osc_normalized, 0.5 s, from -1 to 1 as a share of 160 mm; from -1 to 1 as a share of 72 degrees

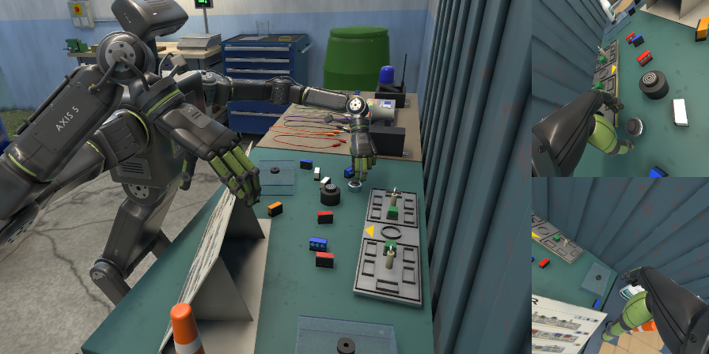R 381 -381 376, 0 0 -100, 100 0 0, 96, tips 15 -12 123, 21 106 124, 4 106 125, -13 107 122, -28 104 102. L 545 300 64, 1 -1 -100, -32 95 -1, 62, tips 15 -8 125, 24 -85 125, 7 -85 125, -10 -40 66, -22 -39 60. Base. Camera 617 -826 660, -29 83 -48, 95 31 -5

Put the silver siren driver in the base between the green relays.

[0.000, 0.000, 0.000, 0.000, 0.000, 0.000, -1.00, 0.000, 0.000, 0.000, 0.000, 0.000, 0.000, 0.000, 0.000, 0.000, 0.000, 0.000, 0.000, 0.000, 0.000, 0.000, -0.029, 0.005, -0.221, 0.008, 0.002, 0.000, -0.28, 0.000, 0.000, 0.000, 0.000, 0.000, 0.000, 0.000, 0.000, 0.000, 0.000, 0.000, 0.000, 0.000, 0.000, 0.000, 0.000, 0.000, 0.000]
